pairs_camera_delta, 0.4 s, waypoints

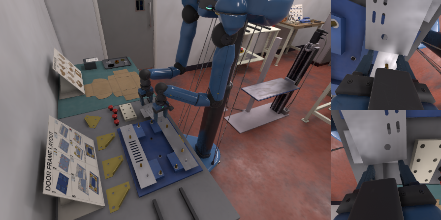R -135 -54 1264, -2 77 64, -83 34 -43, 61. L -32 49 1148, -3 76 64, 83 -34 44, 60. Base. Camera 861, 3 -77 -64

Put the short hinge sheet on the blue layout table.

R: position x=-8 y=+51 z=-63 rotation rx=-0.9 ry=-19.5 rz=-17.8 grip=-1 | L: position x=+37 y=+7 z=-10 rotation rx=+1.8 ry=-20.7 rz=-15.5 grip=-1 | base forward=+0 left=+0 turn_left=+0.0
